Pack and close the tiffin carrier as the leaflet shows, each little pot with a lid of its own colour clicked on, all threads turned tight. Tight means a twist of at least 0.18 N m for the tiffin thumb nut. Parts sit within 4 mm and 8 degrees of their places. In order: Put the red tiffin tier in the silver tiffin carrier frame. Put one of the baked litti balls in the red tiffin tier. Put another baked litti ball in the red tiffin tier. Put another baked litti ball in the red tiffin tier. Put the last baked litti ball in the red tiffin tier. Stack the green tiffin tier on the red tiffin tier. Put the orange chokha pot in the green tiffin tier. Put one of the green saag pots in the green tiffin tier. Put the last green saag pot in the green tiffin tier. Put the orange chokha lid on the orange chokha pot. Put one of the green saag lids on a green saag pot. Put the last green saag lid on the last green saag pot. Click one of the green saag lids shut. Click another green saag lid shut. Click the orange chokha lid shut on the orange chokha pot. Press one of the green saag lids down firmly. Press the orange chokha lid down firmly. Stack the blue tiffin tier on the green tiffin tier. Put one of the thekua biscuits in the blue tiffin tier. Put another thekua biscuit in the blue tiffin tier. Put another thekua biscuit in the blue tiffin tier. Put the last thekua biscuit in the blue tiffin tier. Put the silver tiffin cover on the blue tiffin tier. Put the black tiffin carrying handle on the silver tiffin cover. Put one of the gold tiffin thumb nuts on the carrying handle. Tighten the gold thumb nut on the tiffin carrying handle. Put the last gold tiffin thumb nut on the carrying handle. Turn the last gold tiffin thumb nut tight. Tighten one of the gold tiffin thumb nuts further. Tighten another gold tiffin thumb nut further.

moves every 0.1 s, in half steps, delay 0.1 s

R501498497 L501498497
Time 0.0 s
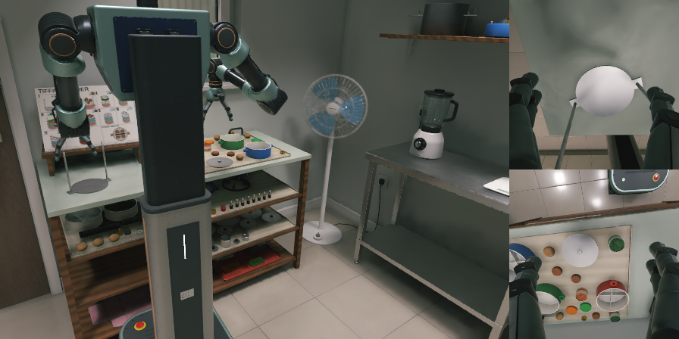C522 R458600640500600500413500451126t500425646i512574647m488574647e518567594 L309635608500600500587500549126t500575645i512426647m488426647e348581539

Lt500502499i500498499m500498499
Lt500510494i500490495m500490495
Lt500519488i500480489m500480489
Lt500523483i500476484m500476484
Lt500518485i500481486m500481486
hold
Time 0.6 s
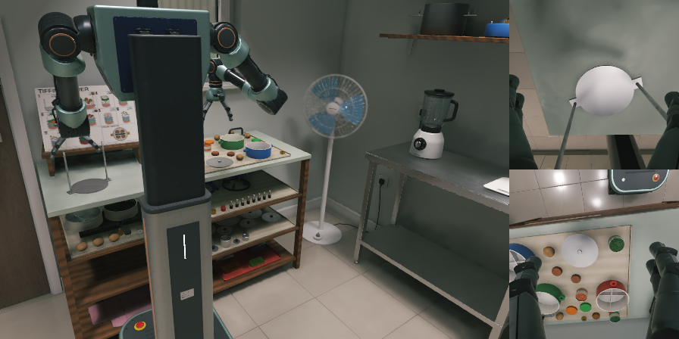C522 R458600640500600500413500451126t500425646i512574647m488574647e518567594 L309635608500600500587500549126t500598630i512403633m488403633e348581539

hold
hold
R500500493 L496496498t500499500i500501500m500501500
R504512476 L485480495500502500500t500491508i500510506m500510506
R507526454 L470458490500504500500t500488510i500513508m500513508
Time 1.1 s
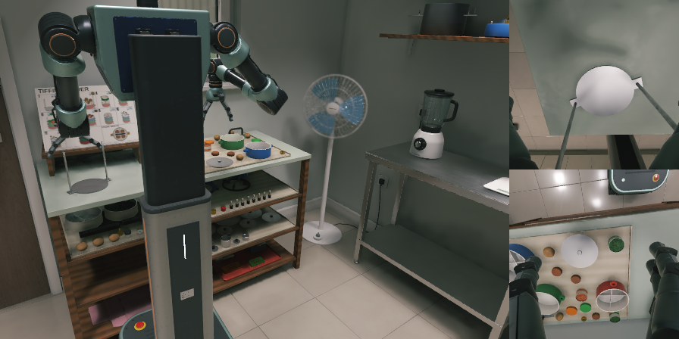C522 R458601639500600500413500451126t500425646i512574647m488574647e519567594 L308634608500600500587500549126t500601626i512402631m488402631e348581539

R510542428 L453434484500508500500t500488510i500511507m500511507
R512554408 L438416479500510500500t500496504i500504503m500504503
R513560398 L435412478502510499500t500497503i500503503m500503503
R514564396 L439416481500510500500t500501500i500501500m500501500
R515564397 L451436485500508500500t500493503i500506503m500506503
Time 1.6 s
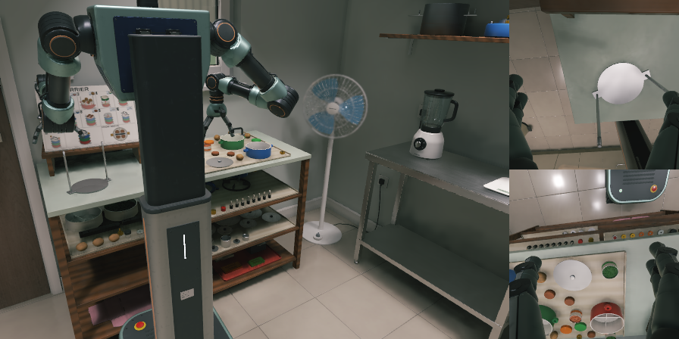C522 R461615617500600500413500451126t500425646i512574647m488574647e528565578 L294615604500600500591500542126t500590636i512413639m488413639e336577538

R514564400 L466456490500504500500t500497502i500501501m500501501
R514560403 L484476493500502500500
R516558406
R513546424
R508530451
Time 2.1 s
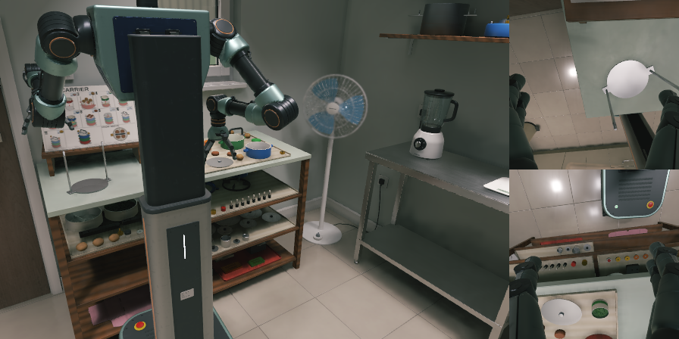C522 R465633590500600500413500451126t500425646i512574647m488574647e520566533 L288607602500600500592500539126t500587639i512414640m488414640e328573538

R504516476
R501504495
hold
hold
hold
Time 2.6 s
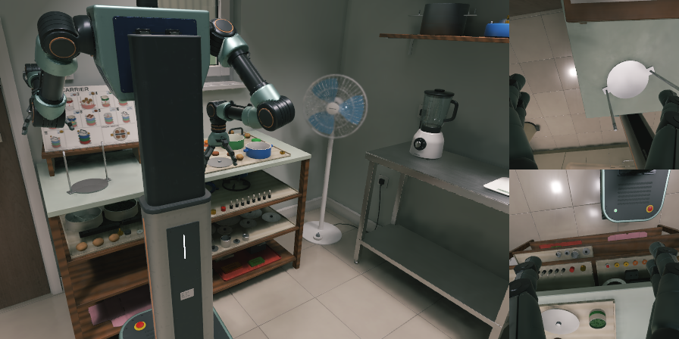C522 R466635587500600500413500451126t500425646i512574647m488574647e518565528 L288607603500600500592500539126t500587639i512414640m488414640e328573538

hold
R501498495 L500498496
L500496496
R501498497
hold
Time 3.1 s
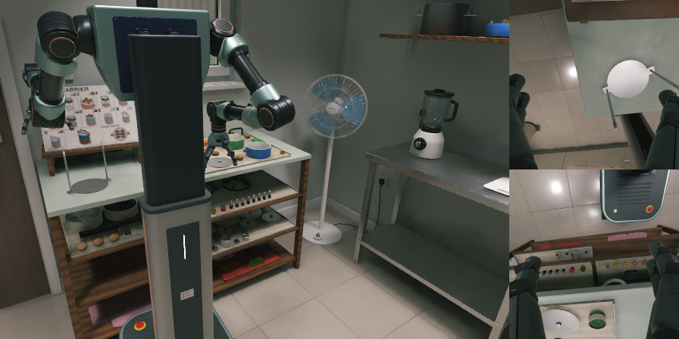C522 R466635586500600500413500451126t500425646i512574647m488574647e518565527 L288606602500600500592500539126t500587639i512414640m488414640e328573538

hold
hold
B500498495
B501494484
L503498498 B502489472
B503484461
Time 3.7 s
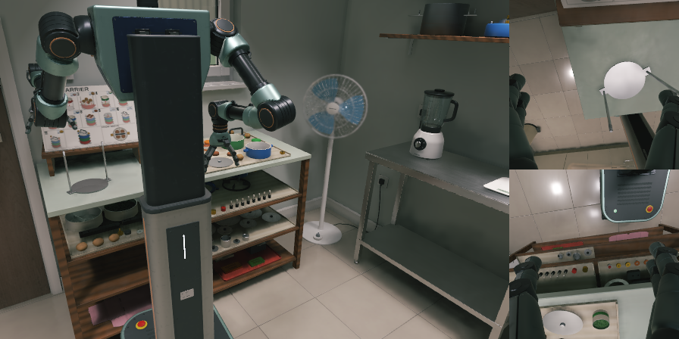C522 R469634586500600500411500454126t500425646i512574647m488574647e519565526 L291607607500600501593499536126t500587639i512414640m488414640e330573541

B503480451
B503477441
B503474434
B503472429
B503470424
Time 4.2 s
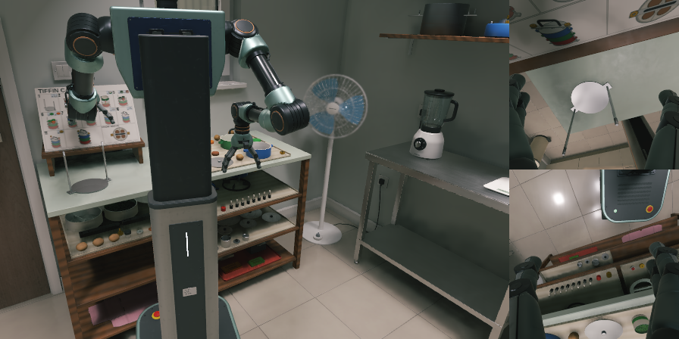C522 R492635583500600500404500474126t500425646i512574647m488574647e528565515 L323607641500600500599500515126t500587639i512414640m488414640e345573565

L503496498 B503470423
B503471423
B503472426
B503473431
B503475437
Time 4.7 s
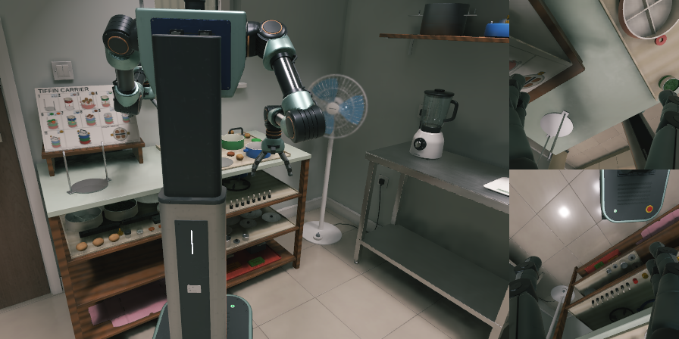C522 R522635570500600500400500502126t500425646i512574647m488574647e536565494 L377606673500600500599500487126t500587639i512414640m488414640e376573595

B503478444
B502482454
B502487465
B502491475
B501495487
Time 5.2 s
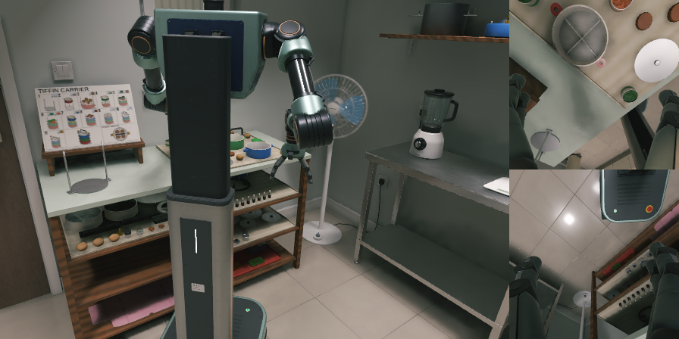C522 R539635557499600500402499521126t500425646i512574647m488574647e539565478 L416606686500600500595500468126t500587639i512414640m488414640e403573611

hold
hold
hold
hold
hold
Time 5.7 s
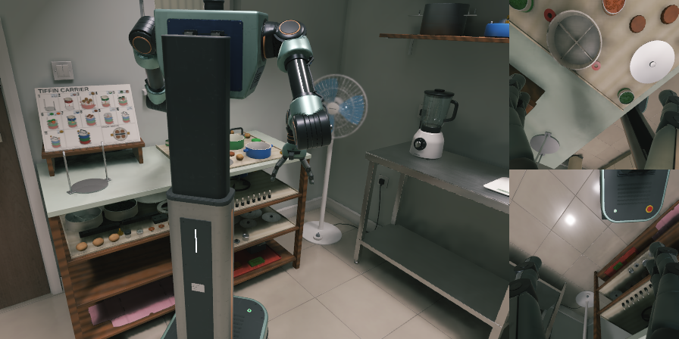C522 R539635557500600500402500521126t500425646i512574647m488574647e539565478 L416606686500600500595500468126t500587639i512414640m488414640e404573611

hold
R501502497 L501502497
R499512498e500514500 L499512498e500514500
R499526498e500530500 L499526498e501530502
R499540498e498542501 L499538498e500540500
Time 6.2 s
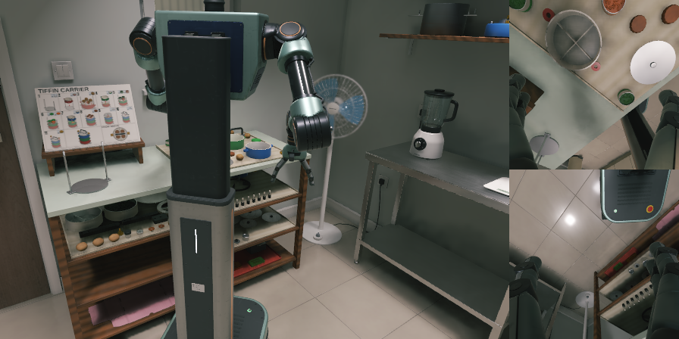C522 R539638557500600500402500521126t500425646i512574647m488574647e539568478 L416610686500600500595500468126t500587639i512414640m488414640e404576611

R499548498e494544501 L499546498e499542498
R499550498e494544501 L501550497e501544497
R499544498e498544501 L501544497e502544499
R499542498e500544500 L499540498e500542500
R501540497e501542502 L499538498e500540500
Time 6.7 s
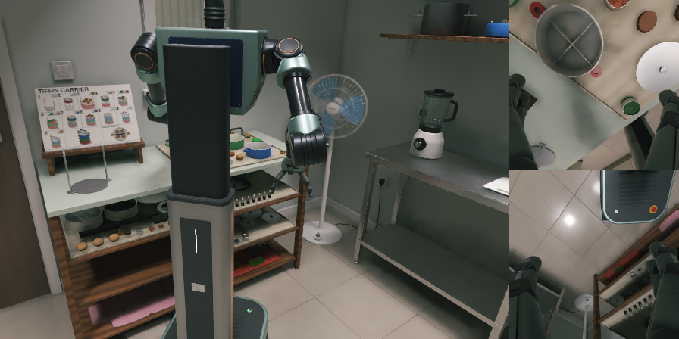C522 R539651557500600500402500521126t500425646i512574647m488574647e538580478 L416623686500600500595500468126t500587639i512414640m488414640e404588611

R501540497e501542502 L499540498e500540500
R499536498e503540501 L501536497e500540500
R499538498e500542500 L501538497e500542500
R499540498e500542500 L499540498e500542500
R499540498e501542502 L499538498e500540500
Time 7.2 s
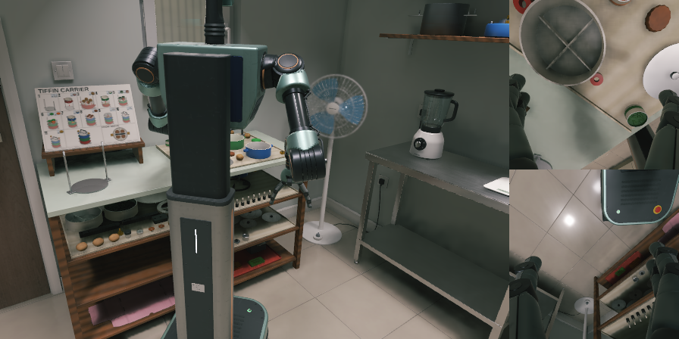C522 R539662557500600500402500521126t500425646i512574647m488574647e538591478 L416634686500600500595500468126t500587639i512414640m488414640e404599611

R499536498e503540501 L499534498e501540502
R502526499e509538499 L499524498e500536504
R501514497e509524499 L499514498e499524503
hold
R499500498
